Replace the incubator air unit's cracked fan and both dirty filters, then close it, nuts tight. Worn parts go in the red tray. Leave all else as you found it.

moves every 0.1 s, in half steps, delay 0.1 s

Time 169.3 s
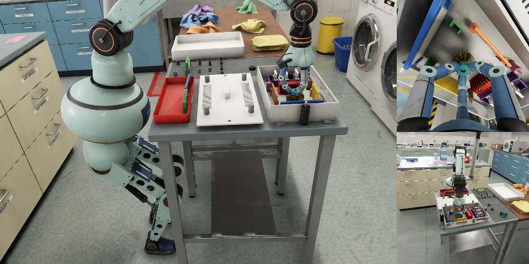C533 R573618487501600500452500587020t500482646i517510646m484508646e495523510

R497500501500392500500
R497500501500432500500
R498500499500478500500
Rt500509496i489494495
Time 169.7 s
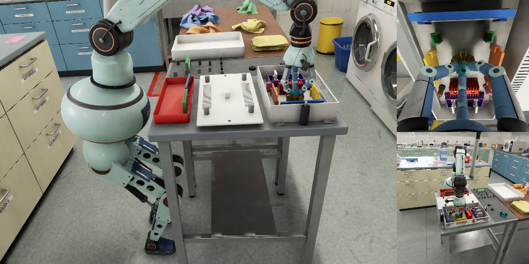C533 R573618488501600500414501551020t500482646i517510646m484508646e495522510

hold
Rt500507497i491496496m510497496
R498500499500502500500t500502499i497498499m503499499
R498500499500504500500t500499500i501500500m499500500
R498500499500506500500t500497500i503501500m497502500
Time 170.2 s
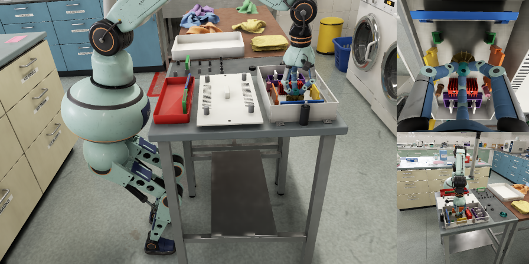C533 R573617487501600500415501553023t500481646i518510646m483508647e495522510

R500500500500514500500t500495500i504503500m496503500
R500500500500552500500t500494500i505503500m495504500
R499500502500594500500i503502500
R499500502500614500500m498502500
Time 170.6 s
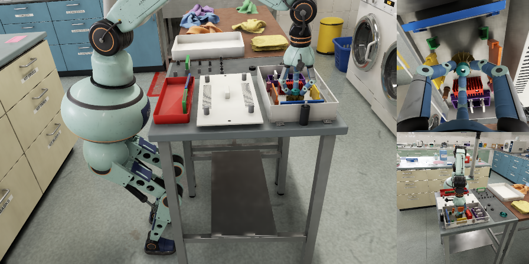C533 R573618488501600500441501581034t500475646i522513646m478511647e495522510

R500500500500618500500
R501500498502618501500
R500500500502616501500
R500500500500618500500
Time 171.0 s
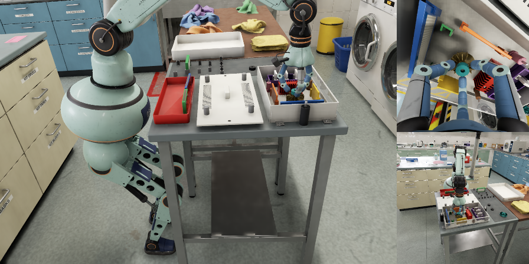C533 R573618487501600500526499597035t500474646i522513646m478512647e495522510

R500500500500618500500
R500500500500616500500
R500500500500618500500
R500500500502618501500
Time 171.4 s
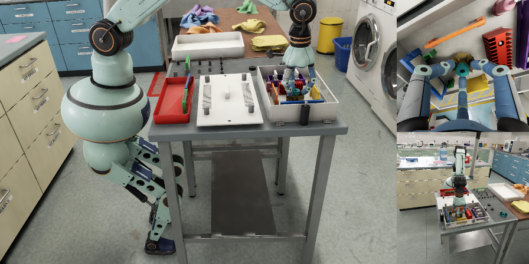C533 R573618487501600500592499540035t500474646i522513646m478512647e495522510

R500500500502616501500
R500500500500618500500
R500500500500618500500
R500500500500616500500
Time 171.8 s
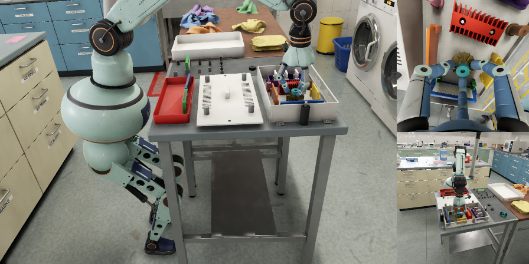C533 R573618488501600500589499454035t500474646i522513646m478512647e495522510

R500500500500618500500
R500500500500616500500
R500500500500618500500
R500500500500618500500
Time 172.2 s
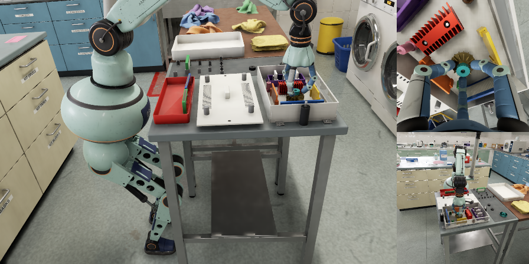C533 R573618487501600500509500400035t500474646i522513646m478512647e495522510

R500500500500616500500t500504500i497498500m504498500
R500500500501616498500
R500500500501608498500t500504500m504498500
R500500500500566500500t500504500i497498500m505498500
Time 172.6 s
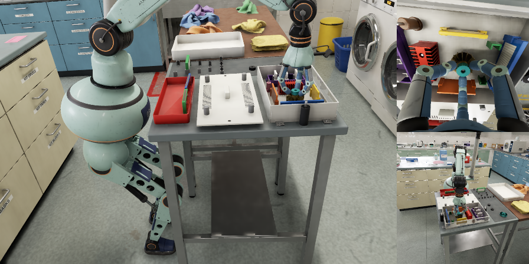C533 R573618487501600500439501421028t500478646i519511646m481510647e495522510

R500500500500516500500t500504500i497498500m504498500
R500500500500454500500t500504500i497498500m504498500
R500500500500406500500t500499500i496498500m500500499
R500500500500386500500t500502499i497498499m505499498
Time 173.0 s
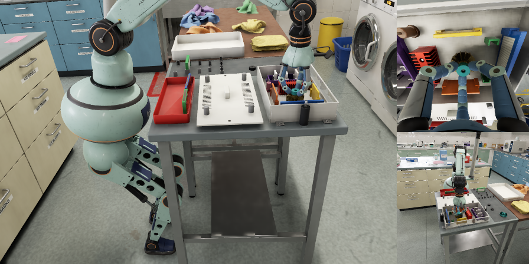C533 R573617488501600500461501408023t500481647i517511647m483509647e495522510

R500500500500384500500t500506497i493495496m510496495
R502500501500382500500t500510496i489492494m514493494
R502500501500382500500m514494493
R502500501500384500500
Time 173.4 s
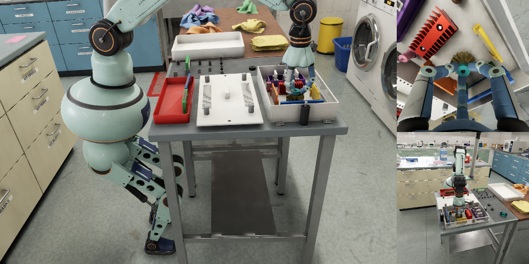C533 R573618487501600500548500412020t500483646i516510646m483507646e495522510

R502500501500382500500
R502498501500384500500
R501498503501382498500
R501500503501380498500
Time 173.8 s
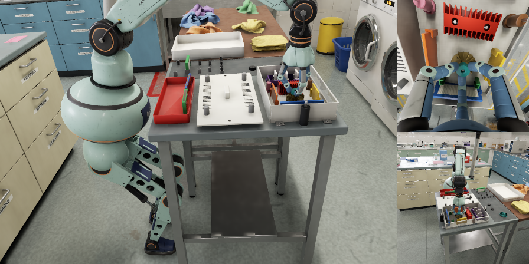C533 R573618487501600501599499483020t500482646i516510646m483507646e495522510

R501500503498384499500
R501498503498382499500
R501498503500380500500
R501500503500382500500
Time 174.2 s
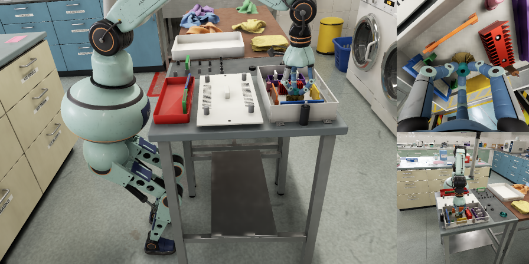C533 R573617487501600500567499574020t500482646i516509646m484507646e495522510

R499500502500384500500i490494495m514496494
R499500502500382500500
R499500502500382500500
R499500502500382500500
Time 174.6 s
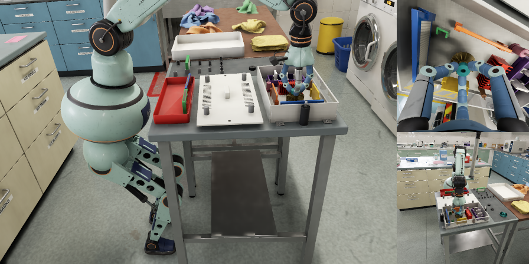C533 R573617487501600500495500600020t500482646i517509646m484508646e495522510

R499498502498382499500i488495494m513495494
R499498502498384499500
R499496502500390500500
R500494500500430500500
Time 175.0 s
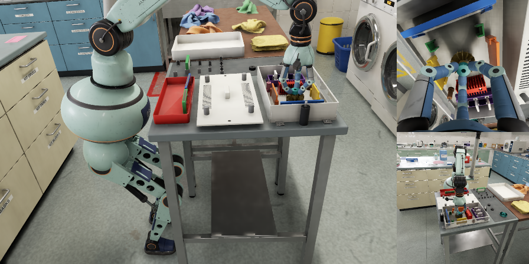C533 R573617488501600500420501560020t500482646i517510646m485508646e495522510

R498490499
R500482500t500507497i490496495m510496496
R500478500t500505498i491497496m508497497
R500486500
